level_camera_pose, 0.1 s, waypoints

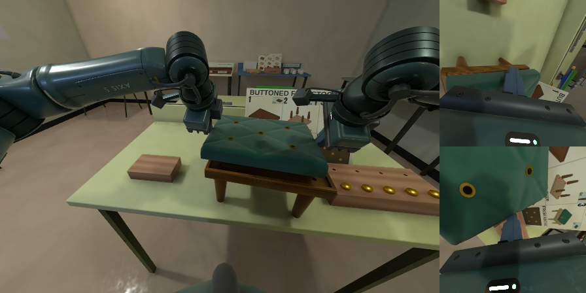R 249 197 304, 17 84 51, 20 -54 82, 0. L -32 198 374, 9 84 53, 19 -54 82, 0. Base. Camera 1203, 0 57 82, 100 0 0
R562549326517584551520446582000 L492549343509584553519446582000 B500500500

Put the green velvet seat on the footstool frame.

R563550326514584553519446582000 L498551341514584552522446581000 B500499500
